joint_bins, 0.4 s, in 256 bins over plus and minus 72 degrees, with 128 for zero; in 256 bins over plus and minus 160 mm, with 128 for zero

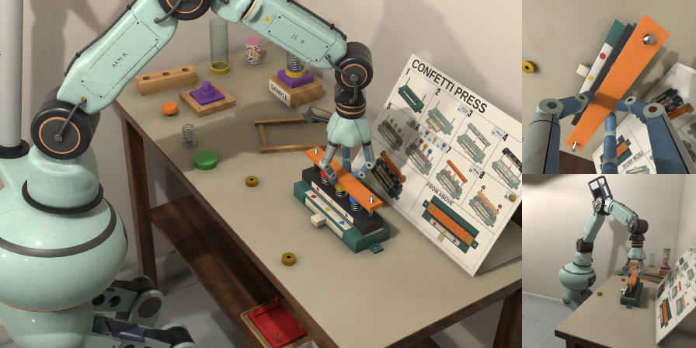R joints 32 27 86 6 57 -37, 449 -292 892, 0 -1 -100, 100 2 0, 28, tips 0 -32 147, 12 11 144, -14 11 144. Torso joints 174. Camera -411 -1371 1895, 42 69 -59, 86 -52 0

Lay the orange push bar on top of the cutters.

128 128 128 128 127 128 23 128 128 128 128 128 128 128 128 128 128
